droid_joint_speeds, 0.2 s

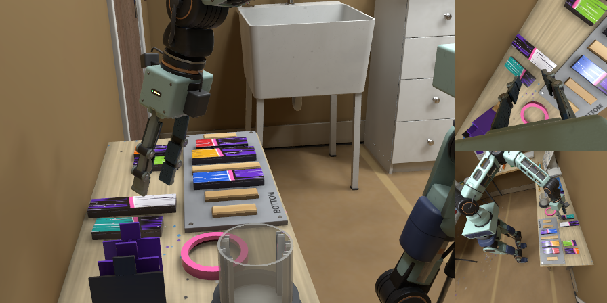R joints -42 67 -62 99 -99 -47 -9, 626 -8 85, 29 -6 -95, -67 -73 -16, 54. Torso joints 429. Base. Camera 631 745 457, -15 -90 -41, -98 18 -4

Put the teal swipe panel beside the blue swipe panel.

[-0.11, 0.03, 0.12, 0.06, 0.61, 0.49, -1.74, 0.61, 0.003, 0.000, 0.000, 0.00]
